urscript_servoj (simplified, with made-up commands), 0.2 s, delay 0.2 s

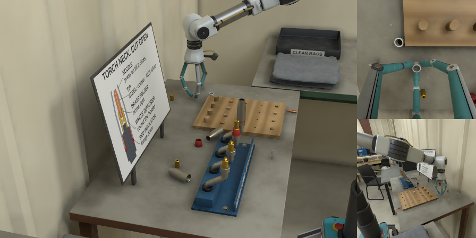R joints 66 26 -88 53 77 -71 -26, 692 -271 29, 0 0 -100, 57 82 0, 15, tips 0 -14 199, 13 7 199, -12 7 199. Torso joints 502. Base. Camera 394 1449 869, 18 -86 -48, -98 -20 -2
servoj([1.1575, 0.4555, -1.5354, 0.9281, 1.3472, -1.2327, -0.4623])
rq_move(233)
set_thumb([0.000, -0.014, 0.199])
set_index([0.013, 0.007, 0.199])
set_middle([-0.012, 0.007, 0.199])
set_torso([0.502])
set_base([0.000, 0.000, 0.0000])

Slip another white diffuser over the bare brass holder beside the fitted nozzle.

servoj([1.1789, 0.4888, -1.5235, 0.9935, 1.3444, -1.2686, -0.4363])
rq_move(254)
set_thumb([0.000, -0.004, 0.195])
set_index([-0.001, -0.001, 0.194])
set_middle([0.001, -0.001, 0.194])
